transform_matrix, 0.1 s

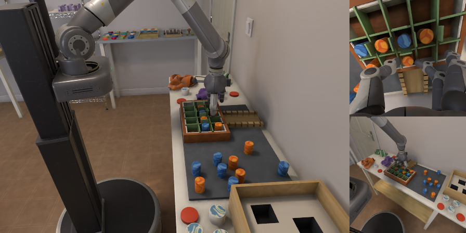R 597 -72 907, 1 0 -100, 47 88 0, 35, tips 0 -30 176, 30 100 175, 0 29 178, -30 99 175. Camera 198 -930 1453, 20 82 -53, 97 -26 -4
matrix: -0.882 0.471 0.006 0.597 0.471 0.882 0.002 -0.072 -0.004 0.005 -1.000 0.907; gripper: 0.035; thumb: 0.000 -0.030 0.176; index: 0.030 0.100 0.175; middle: 0.000 0.029 0.178; ring: -0.030 0.099 0.175

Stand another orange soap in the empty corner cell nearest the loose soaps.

matrix: -0.882 0.471 0.006 0.597 0.471 0.882 0.002 -0.073 -0.004 0.005 -1.000 0.925; gripper: 0.037; thumb: 0.000 -0.032 0.176; index: 0.030 0.120 0.161; middle: 0.000 0.030 0.178; ring: -0.030 0.120 0.161
